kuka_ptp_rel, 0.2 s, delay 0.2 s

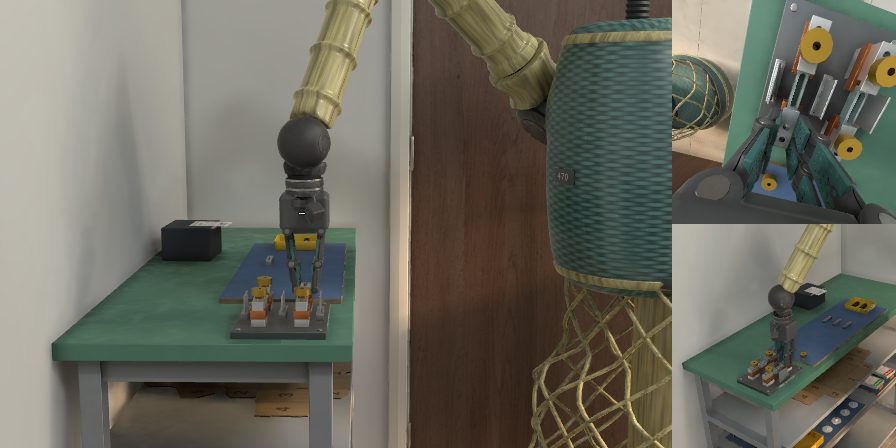R joints 134 -3 22 104 -23 -35 151, 709 -9 62, -1 0 -100, 92 -40 -1, 18. Torso joints 634. Camera 1219 1398 394, -37 -92 -16, -93 37 0

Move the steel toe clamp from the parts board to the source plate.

PTP_REL {A1 -0.09, A2 0.02, A3 -0.02, A4 -0.08, A5 0.01, A6 -0.04, A7 -0.06}
GRIP(27.9)
